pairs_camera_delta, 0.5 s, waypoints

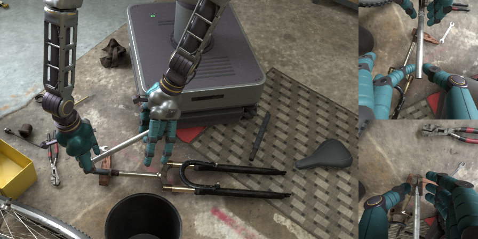R -346 156 1500, 9 59 80, -36 -73 58, 42, tips 0 -37 232, 37 34 235, 0 34 235, -37 34 235. L -127 54 1484, -41 69 60, -37 -72 59, 15, tips 0 25 231, 37 -130 230, 0 -18 234, -37 -124 232. Camera 1402, 7 -64 -76

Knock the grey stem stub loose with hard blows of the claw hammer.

R: position x=-16 y=+10 z=+2 rotation rx=-1.8 ry=-4.6 rz=+3.4 grip=+1 thumb thumb_x=+0 thumb_y=+0 thumb_z=+0 index index_x=+0 index_y=+0 index_z=+0 middle middle_x=+0 middle_y=+0 middle_z=+0 ring ring_x=+0 ring_y=+0 ring_z=+0 | L: position x=+1 y=+0 z=+0 grip=-15 thumb thumb_x=+0 thumb_y=-19 thumb_z=-7 index index_x=+0 index_y=+0 index_z=+0 middle middle_x=+0 middle_y=+26 middle_z=-12 ring ring_x=+0 ring_y=+0 ring_z=+0
